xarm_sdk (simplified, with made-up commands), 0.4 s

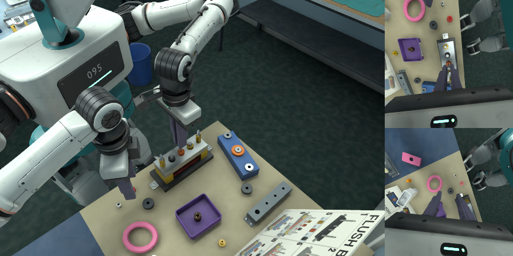R 366 -151 155, 0 0 -100, -66 75 0, 47. L 381 33 131, 0 0 -100, -95 30 0, 10. Base. Camera 677 -333 745, -37 53 -77, 84 55 -2
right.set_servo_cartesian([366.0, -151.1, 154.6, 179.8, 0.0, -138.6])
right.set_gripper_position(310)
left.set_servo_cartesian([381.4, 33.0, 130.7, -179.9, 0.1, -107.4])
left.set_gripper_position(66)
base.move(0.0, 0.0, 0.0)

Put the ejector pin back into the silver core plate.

right.set_servo_cartesian([366.0, -151.1, 154.9, 179.8, 0.0, -138.6])
left.set_servo_cartesian([381.2, 32.9, 96.5, -179.8, 0.1, -107.3])
left.set_gripper_position(4)
base.move(-0.1, 0.0, 0.0)
